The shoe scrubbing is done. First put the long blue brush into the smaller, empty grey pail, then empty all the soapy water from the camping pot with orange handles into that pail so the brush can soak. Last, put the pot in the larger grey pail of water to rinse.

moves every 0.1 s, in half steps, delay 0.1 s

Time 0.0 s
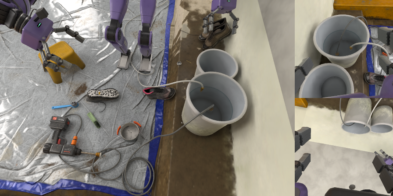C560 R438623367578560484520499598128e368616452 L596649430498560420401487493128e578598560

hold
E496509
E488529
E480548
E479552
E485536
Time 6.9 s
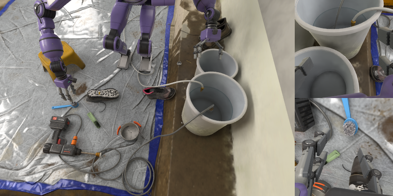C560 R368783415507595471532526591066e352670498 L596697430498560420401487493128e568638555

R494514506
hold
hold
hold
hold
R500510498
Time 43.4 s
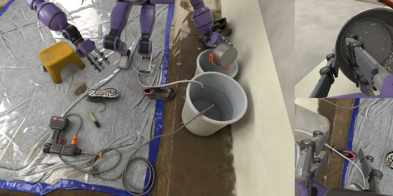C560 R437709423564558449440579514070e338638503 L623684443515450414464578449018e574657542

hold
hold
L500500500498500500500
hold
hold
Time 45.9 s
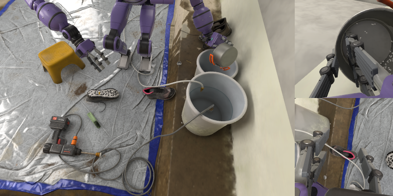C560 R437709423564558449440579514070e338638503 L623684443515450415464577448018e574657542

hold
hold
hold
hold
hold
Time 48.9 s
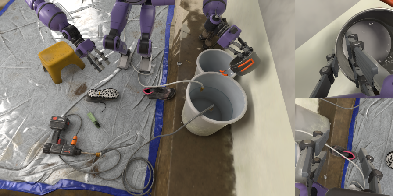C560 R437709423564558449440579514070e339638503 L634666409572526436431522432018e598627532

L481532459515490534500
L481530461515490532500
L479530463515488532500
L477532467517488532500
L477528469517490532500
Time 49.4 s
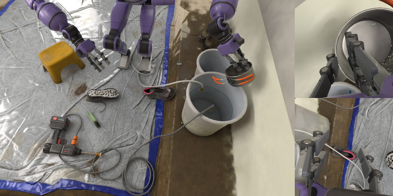C560 R437709423564558449440579514070e338638503 L628675398566556450433513426018e610620510

L477526473517490532500
L473524475517488532500
L473522477517488530500
L473518481517486530500
L472514485517486528500
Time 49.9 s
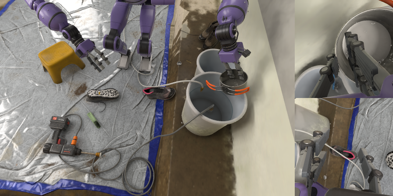C560 R437709423564558449440579514070e339638503 L621682391550581469439507421018e615617491

L472508489517486526500
L476504491515486522500
L480500495510490516500
L486498498508494510500
L494498498504496504500
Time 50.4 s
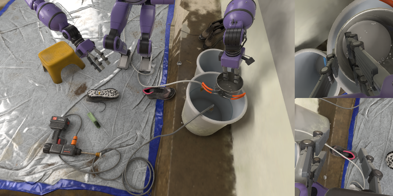C560 R437709423564558449440579514070e339638503 L615684389535593486447508415018e616615478

L498498498
hold
hold
L496508504500496502500
L492518506500492504500
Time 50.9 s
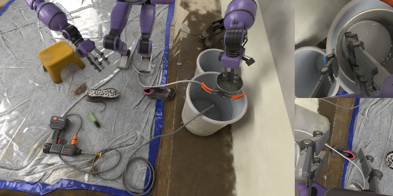C560 R437709423564558449440579514070e338638503 L614684389534593488449508415018e616614476

L486534510500486506500
L478550515500480508500
L475562519498478510500
L475570519498478510500
L482576515500482510500
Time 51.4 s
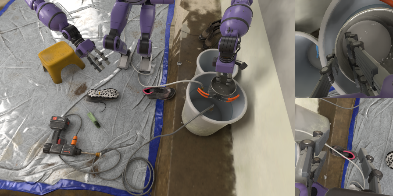C560 R437709423564558449440579514070e338638503 L609697393530595494463505407018e616616474

L492576508500490506500
L498570504500496504500
L500560500498498502500
L500548500
L502534500
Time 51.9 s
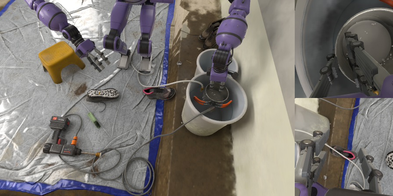C560 R437709423564558449440579514070e338638503 L608716394527596497471505405018e616619468

L500522500
L500514500500500500518
L498506496
L498500492
hold
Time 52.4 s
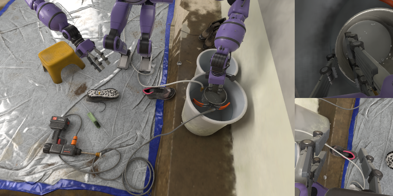C560 R437709423564558449440579514070e338638503 L608721393527596497470505405022e615621466

hold
hold
hold
hold
hold
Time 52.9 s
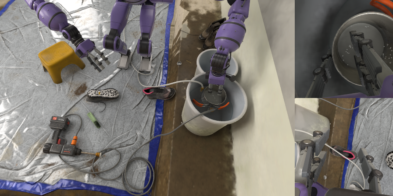C560 R437709423564558449440579514070e338638503 L608721393527596497470505405038e615621465

L500490498
L500480498500502500500
L498464498
L496448498
L492432500
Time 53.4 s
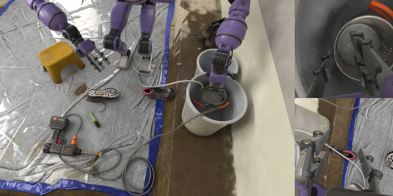C560 R437709423564558449440579514070e338638503 L607715393526596496469505405038e615620467

L488422504
L482414511
L476410515
L467410521
L461412525
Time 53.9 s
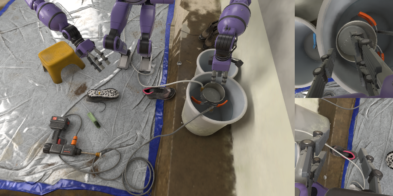C560 R437709423564558449440579514070e338638503 L602692395526596496469504405038e616617475

L461422527
L463436525
L473458519
L484476510
L492488504
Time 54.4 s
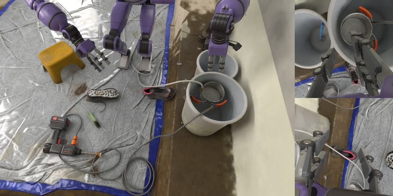C560 R437709423564558449440579514070e338638503 L593674402527596496469504405038e616617479

hold
hold
hold
hold
hold
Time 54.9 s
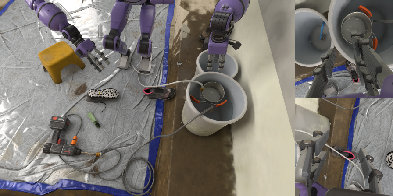C560 R437709423564558449440579514070e338638503 L593673402527596496470505405038e616616479

hold
hold
hold
hold
hold
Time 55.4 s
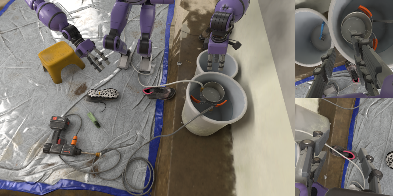C560 R437709423564558449440579514070e338638503 L593673402526596496470505405038e616616479

hold
hold
hold
hold
hold
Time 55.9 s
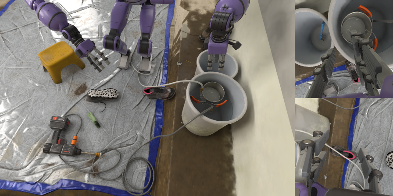C560 R437709423564558449440579514070e338638503 L593673402526596496470505405038e616616479

done
